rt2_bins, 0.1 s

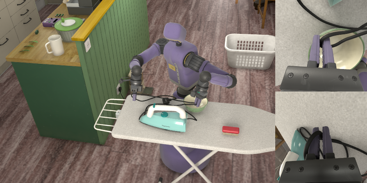R 490 50 953, 35 17 -92, -73 -57 -38, 5. L 282 370 975, 31 -3 -95, 8 -100 5, 5. Camera 1345 1321 2194, -45 -65 -61, -77 63 -9

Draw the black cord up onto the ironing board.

0 130 127 128 129 128 127 238 128 128 128 128 128 128 238
